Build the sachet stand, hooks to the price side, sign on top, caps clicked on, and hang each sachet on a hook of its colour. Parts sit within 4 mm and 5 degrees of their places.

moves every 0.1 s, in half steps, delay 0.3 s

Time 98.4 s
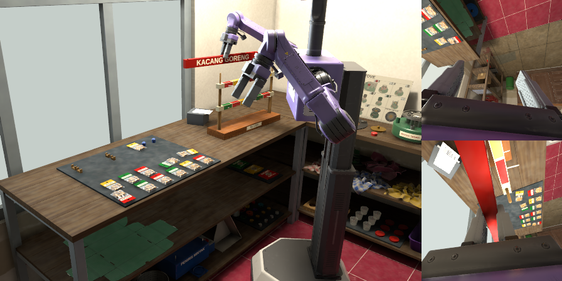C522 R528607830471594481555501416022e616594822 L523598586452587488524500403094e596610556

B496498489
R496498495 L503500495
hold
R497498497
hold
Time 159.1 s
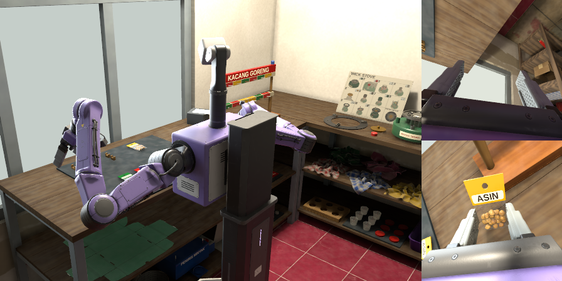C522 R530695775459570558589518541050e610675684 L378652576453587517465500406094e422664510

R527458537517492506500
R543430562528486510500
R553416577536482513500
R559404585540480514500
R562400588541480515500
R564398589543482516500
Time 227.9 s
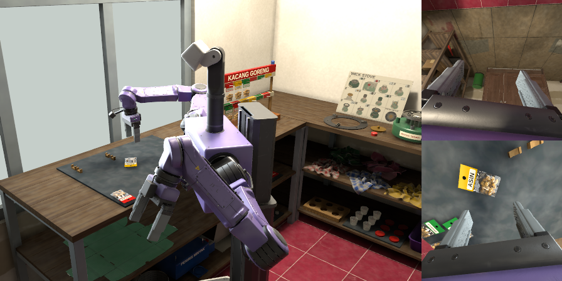C522 R409688712503600505434498575074e489633728 L461652471459587471558500418094e540664470

R496520491503452497500
R496520491505450497500
R495518489506450498500
R495518489506450498500
R495518489506452498500
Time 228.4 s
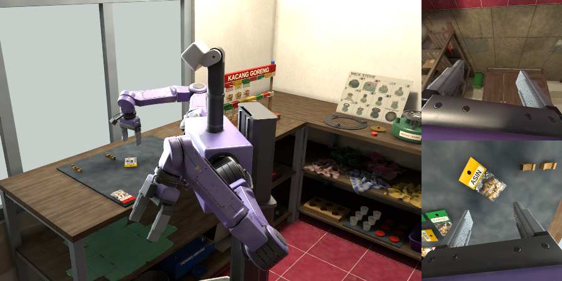C522 R408691710503600509413498548074e487633728 L461652471459587471558500418094e540664470

R495520489505452497500e494494500
R495520489505452497500e491492498
R495520489505452497500
R495528489505452497500
R496538491503454497500
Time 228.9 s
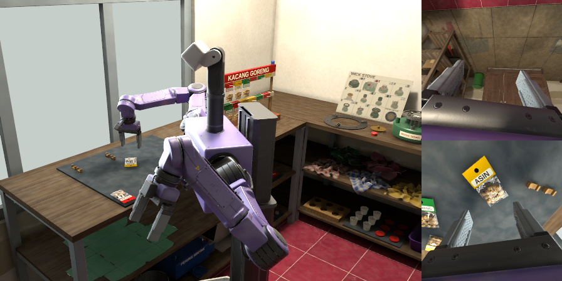C522 R407695708500599514401498516074e485633728 L461652471459587471558500418094e540664470

R496552493504464499500
R497560497502478499500
R499552498
hold
hold
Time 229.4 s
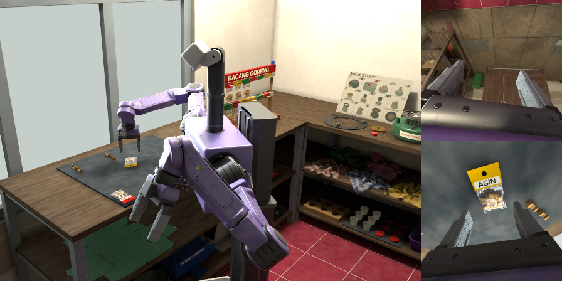C522 R406704706497598517401500484074e484634728 L461652471459587471558500418094e540664470

hold
hold
R499512498500498500500
R499524498
R499534498
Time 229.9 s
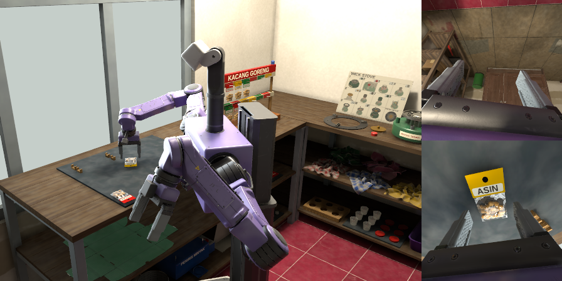C522 R406708706497598517401500483074e483634728 L461652471459587471558500418094e540664470

R500534500
R500524500
R500514500
hold
R500502500500500500474
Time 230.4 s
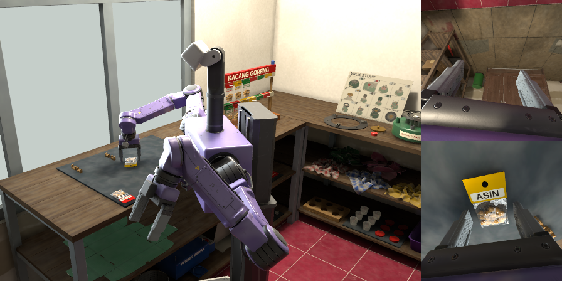C522 R406713706497598517402500482074e481636728 L461652471459587471558500418094e540664470

R500500500
hold
hold
R500496500
R498474499
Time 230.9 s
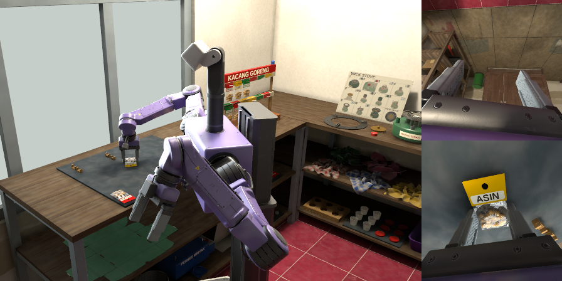C522 R406714706497598517402500482051e481636729 L461652471459587471558500418094e540664470

R495448495498500501500e508486498
R480426480491504504500
R464416464481510507500
R444424446472514510500
R431438435464518512500
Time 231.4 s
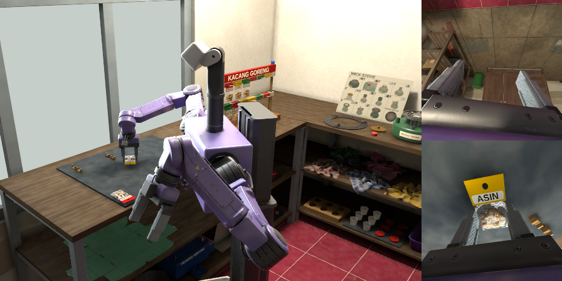C522 R404706705496599515401499483050e482635728 L461652471459587471558500418094e540663470

R426450431462520512500
R425454429460520513500
R425454429462520512500
R428456430462518514500
R437464440468516513500
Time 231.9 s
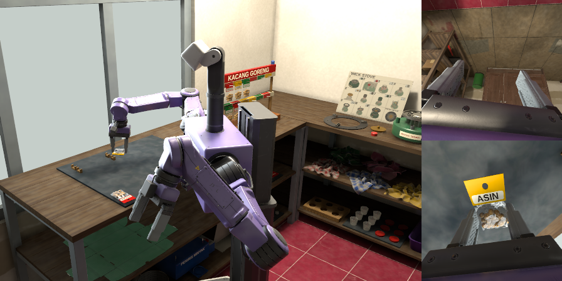C522 R392695693490599494401490495050e475641729 L461652471459587471558500418094e540664470

R450472453473512509500
R470482471483508507500
hold
hold
hold
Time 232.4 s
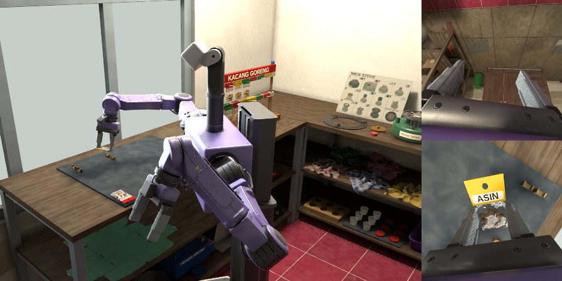C522 R380688682482595475402483509050e468646728 L461652471459587471558500418094e540664470

hold
B499500498
B496500491
R500498500 B491500480
R502498501 B487500467
R503498503 L501498504 B482501457
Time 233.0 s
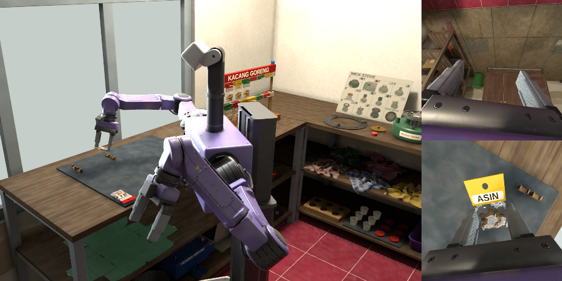C522 R380687682480595474402482510050e469646728 L460652471459587471557500418094e540664470

B478501447
R503500503 B474501439
B471502432
L500500500 B468502425
B466503420
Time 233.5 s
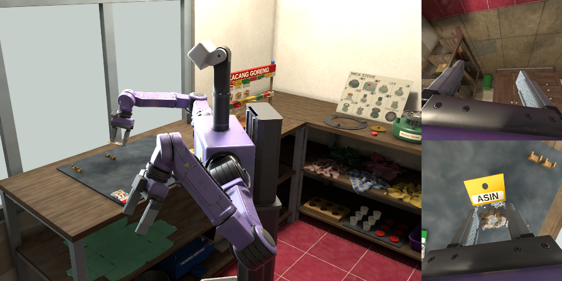C522 R400687702477595477404482523050e498646736 L451652483456587477545500411094e528663470

R503498501 B465503417
L500500500 B464503414
B463503416
B464503416
B465503418
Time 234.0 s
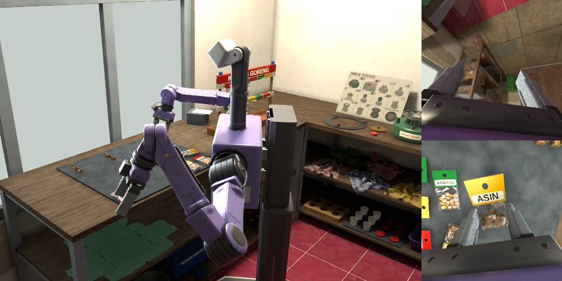C522 R449687733472595484414482548050e554645739 L437652508451587490519500402094e508663475

B467503422
B469502428
R498500499 B472502435
B475502443
B479501451
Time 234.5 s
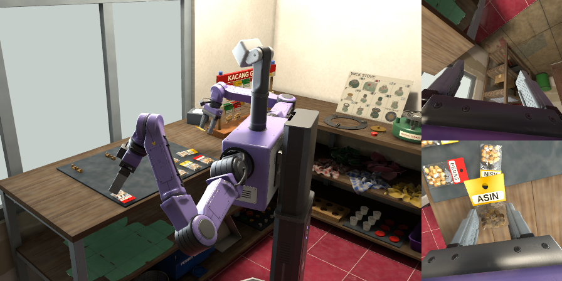C522 R507687750468594493432482571050e608645725 L431652538450587505491500400094e490663486

R496500500 L499500497 B484501462
B488501472
B493501482
B498501491
R496500500 L499500497 B503501489
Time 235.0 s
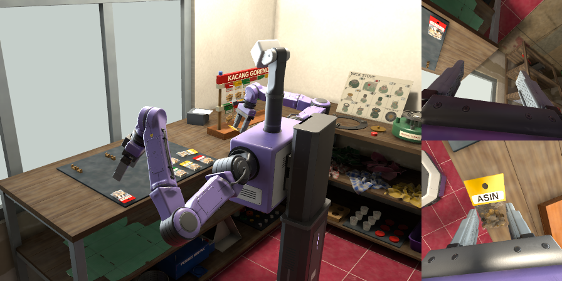C522 R544687751467594499445482582050e636646711 L432652555452587513473500404094e481663493

R496502500 L498502499 B509500478
R499502502 B515500462
L500500504 B520500449
R503502503 L498500506 B524499437
B528499427
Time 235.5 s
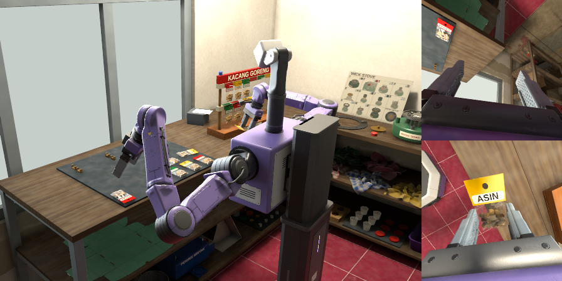C522 R551687752467595501450482584050e641646709 L429652563453587516468500405094e474664500

L499500504 B531498420
R502500500 B533498415
B533497413
B533497414
B531497419
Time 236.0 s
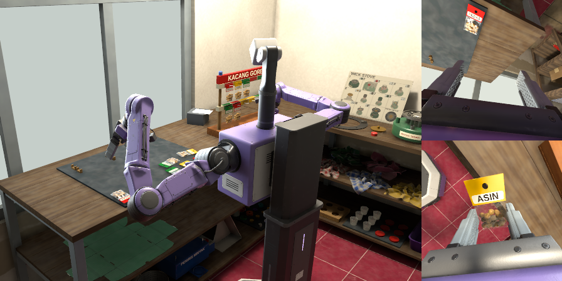C522 R577687762468595508470482594050e656646698 L416652604457587526448500415094e444663536

B529498426
B525498436
B521498446
R498500500 B516499459
L501498496 B511499475
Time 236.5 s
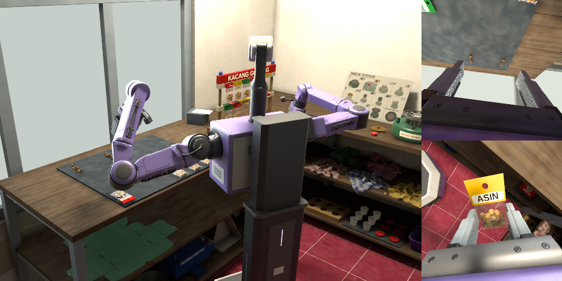C522 R612687765471595516496482598050e670645683 L414652657466587536427500432094e423663581

B505499490
R496498499 L499500494
L499500494
hold
hold
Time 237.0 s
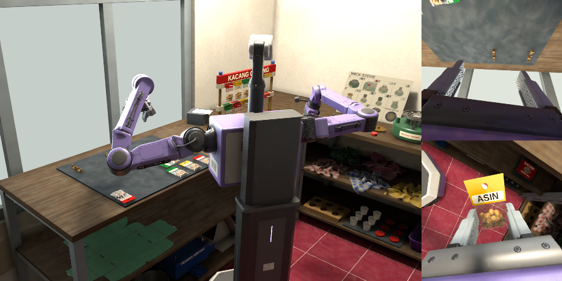C522 R625688764473595519506482598050e674646677 L417652677470587540420500440094e419663597

hold
hold
hold
hold
hold
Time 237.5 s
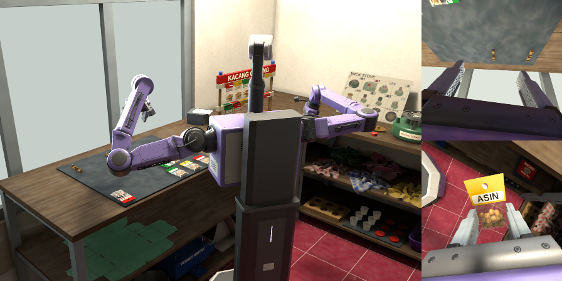C522 R624687764473595519506482598050e673646678 L417652676470587540420500440094e419664596

R483488516502504508500 B500500500
R467474534506508517500
R445460556509514529500
R432454571510518537500
R424454579512522542500
R420458582512522544500
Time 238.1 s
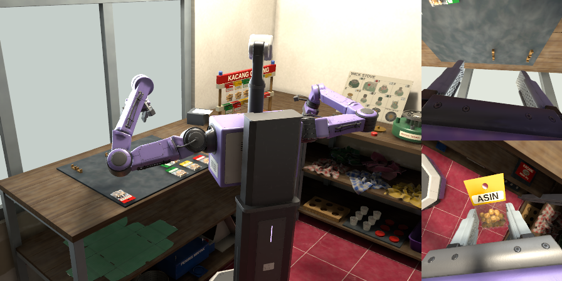C522 R622685767469593521509481598050e673647681 L417652676470587540420500440094e419663596

R420462582514522544500
R423470583514522544500
R423476583514522544500
R423484583514522544500
R423492583514522544500
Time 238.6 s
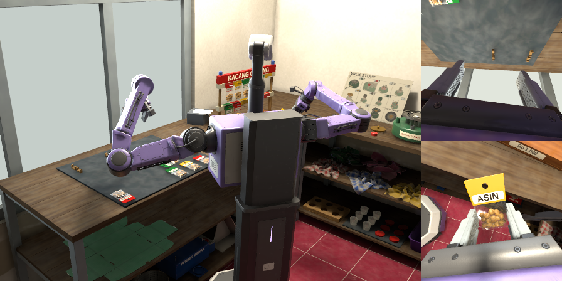C522 R607677782449579533529479594050e669651690 L417652676470587540420500440094e419664596

R425498583514522544500
R425506585514524544500
R427514582514524544500
R427522582514524544500
R429530582514522544500
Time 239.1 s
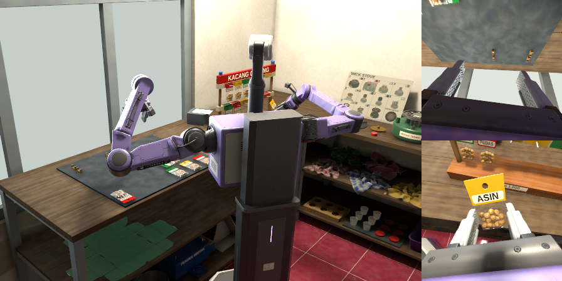C522 R590674800433556549549484585050e663656699 L417652676470587540420500440094e419664596

R429536582514522544500
R429542584514522544500
R427546584510520537500
R427546582509516529500
R433540573506512517500
